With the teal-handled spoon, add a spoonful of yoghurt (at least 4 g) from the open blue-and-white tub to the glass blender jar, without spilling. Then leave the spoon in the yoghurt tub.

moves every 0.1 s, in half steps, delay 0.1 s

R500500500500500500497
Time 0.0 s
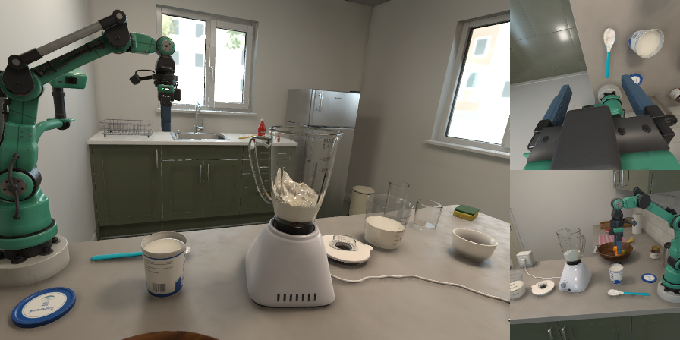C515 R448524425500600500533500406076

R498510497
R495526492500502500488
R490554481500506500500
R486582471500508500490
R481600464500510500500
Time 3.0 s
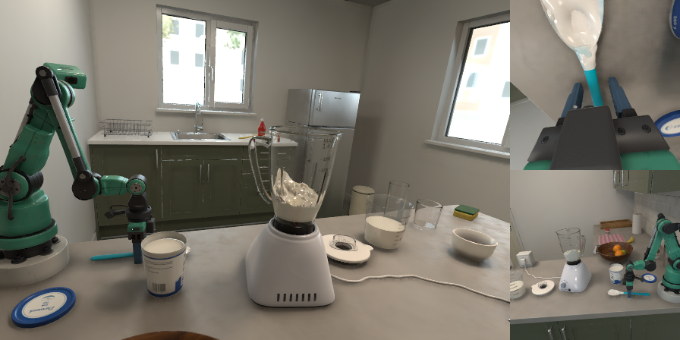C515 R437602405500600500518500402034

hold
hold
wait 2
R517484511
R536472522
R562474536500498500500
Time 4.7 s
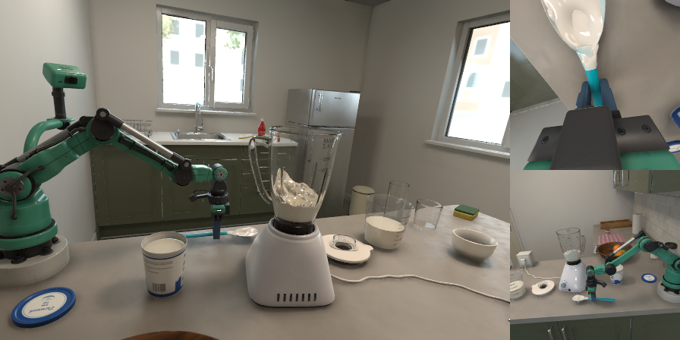C515 R483600432499600500519500402014

R507508503
hold
R500500500501500497500
R494498499503500486500
R483498497504500473500
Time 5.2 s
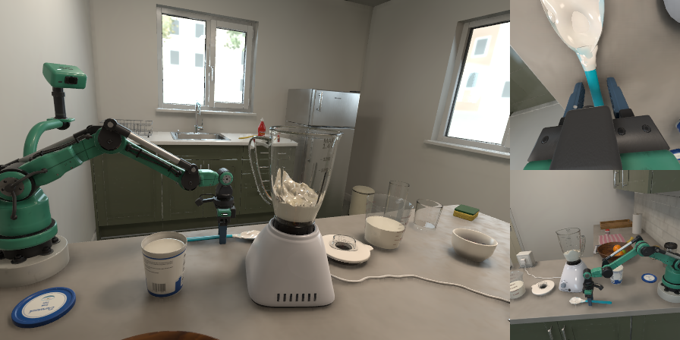C515 R485602433501600501519500402034

R472496494506500458500
R467494493509500448500
R464496493511500445500
R464498493511500445500
R470498494508500454500
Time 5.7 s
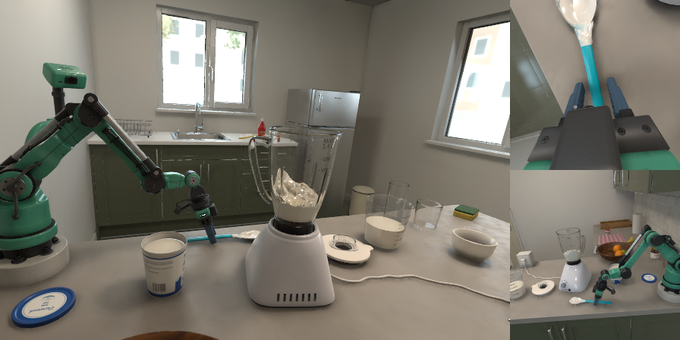C515 R477601432543590508518500402034

R476498497507500467500
R487498499505500482500
R497500499501500494500
R500500500
hold
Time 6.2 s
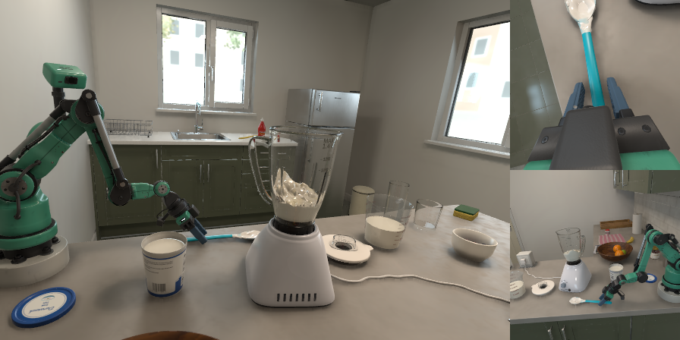C515 R473601431561579511518500402034

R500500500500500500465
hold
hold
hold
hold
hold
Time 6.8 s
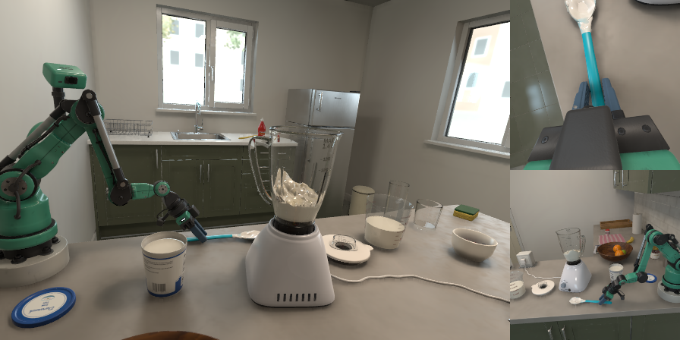C515 R473601431561579511518500402014

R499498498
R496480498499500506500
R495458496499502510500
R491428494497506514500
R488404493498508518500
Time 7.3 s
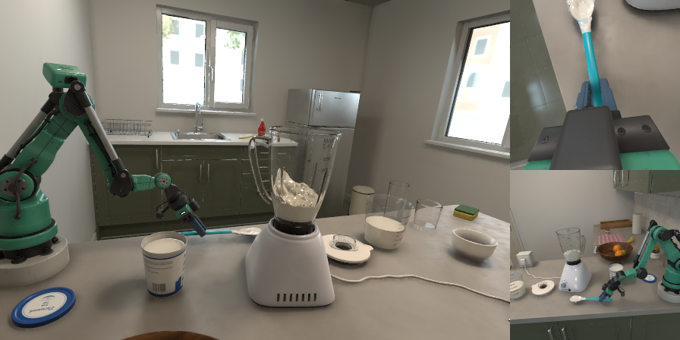C515 R472592430555583509517500401016

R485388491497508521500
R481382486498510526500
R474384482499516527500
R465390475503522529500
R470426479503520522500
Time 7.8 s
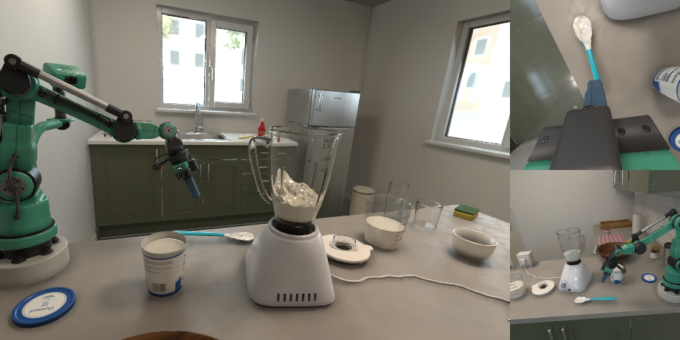C515 R465562426535594503504502400000

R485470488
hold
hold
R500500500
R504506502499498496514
